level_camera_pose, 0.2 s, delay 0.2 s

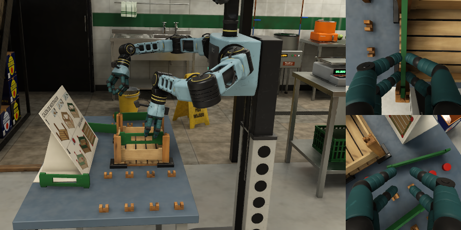R -270 464 1821, -21 87 -45, -90 0 43, 20, tips 19 -18 131, 19 18 131, -19 18 131, -19 -18 131. L -75 533 1420, -20 98 -4, -11 2 99, 1, tips 19 9 128, 19 -8 129, -19 -9 129, -19 9 129. Base. Camera 665, 1 30 95, 100 -2 0
R432616705479587455410500543020t500500500i500500500m500500500r500500500 L481633605480598496489502599001t500500500i500500500m500500500r500500500 B500500500

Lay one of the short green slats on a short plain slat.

Rt500501500m500499500r500501500 L481637605480598496489501599000t500488494i500521486m500522486r500479486
